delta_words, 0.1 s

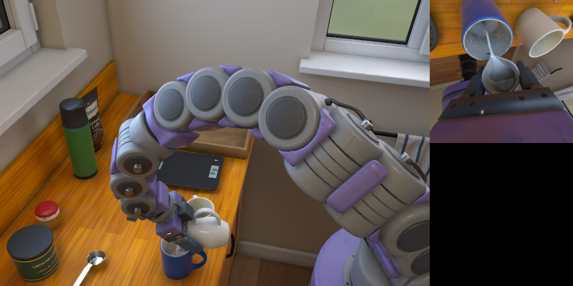R -26 758 656, 54 82 20, -5 -20 98, 65. Base. Camera 884, 2 60 80, 100 -3 0

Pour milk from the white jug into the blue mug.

R right 1 up 2 tipright 1 close 10 B500500500
